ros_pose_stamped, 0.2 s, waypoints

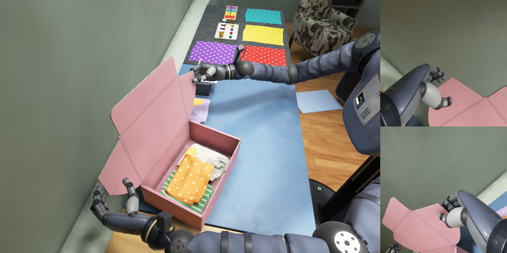R 683 -74 1051, 49 87 -3, 87 -49 1, 0, tips 16 46 122, 20 61 123, 3 54 128, -13 55 121, -28 83 110. L 798 402 1050, 57 -82 -4, -82 -57 0, 48, tips 15 -16 125, 21 -78 125, 4 -78 125, -13 -79 122, -28 -81 109. Base. Camera 551 648 1588, 14 -66 -73, -98 -19 -1
right_pose: {position: {x: 0.6830, y: -0.0737, z: 1.0507}, orientation: {x: -0.619, y: -0.366, z: -0.600, w: 0.350}}
right_gripper: {position: 0.0000}
right_thumb: {thumb_x: 0.0164, thumb_y: 0.0457, thumb_z: 0.1220}
right_index: {index_x: 0.0203, index_y: 0.0612, index_z: 0.1229}
right_middle: {middle_x: 0.0035, middle_y: 0.0541, middle_z: 0.1282}
right_ring: {ring_x: -0.0126, ring_y: 0.0551, ring_z: 0.1212}
right_little: {little_x: -0.0277, little_y: 0.0831, little_z: 0.1096}
left_pose: {position: {x: 0.7980, y: 0.4019, z: 1.0497}, orientation: {x: 0.638, y: -0.334, z: 0.615, w: 0.323}}
left_gripper: {position: 0.0475}
left_thumb: {thumb_x: 0.0145, thumb_y: -0.0158, thumb_z: 0.1248}
left_index: {index_x: 0.0213, index_y: -0.0785, index_z: 0.1254}
left_middle: {middle_x: 0.0040, middle_y: -0.0781, middle_z: 0.1253}
left_ring: {ring_x: -0.0128, ring_y: -0.0790, ring_z: 0.1216}
left_little: {little_x: -0.0279, little_y: -0.0808, little_z: 0.1094}
base: {forward: 0.0000, left: 0.0000, turn_left: 0.000}

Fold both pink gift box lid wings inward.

right_pose: {position: {x: 0.6822, y: -0.0734, z: 1.0509}, orientation: {x: -0.621, y: -0.363, z: -0.597, w: 0.356}}
right_thumb: {thumb_x: 0.0157, thumb_y: 0.0658, thumb_z: 0.1121}
right_index: {index_x: 0.0203, index_y: 0.0600, index_z: 0.1222}
right_middle: {middle_x: 0.0064, middle_y: 0.0252, middle_z: 0.1079}
right_ring: {ring_x: -0.0126, ring_y: 0.0541, ring_z: 0.1212}
right_little: {little_x: -0.0276, little_y: 0.0832, little_z: 0.1096}
left_pose: {position: {x: 0.7979, y: 0.4018, z: 1.0497}, orientation: {x: 0.638, y: -0.334, z: 0.615, w: 0.323}}
left_gripper: {position: 0.0479}
left_thumb: {thumb_x: 0.0146, thumb_y: -0.0156, thumb_z: 0.1248}
left_index: {index_x: 0.0213, index_y: -0.0783, index_z: 0.1254}
left_middle: {middle_x: 0.0041, middle_y: -0.0775, middle_z: 0.1252}
left_ring: {ring_x: -0.0127, ring_y: -0.0792, ring_z: 0.1216}
left_little: {little_x: -0.0279, little_y: -0.0810, little_z: 0.1094}
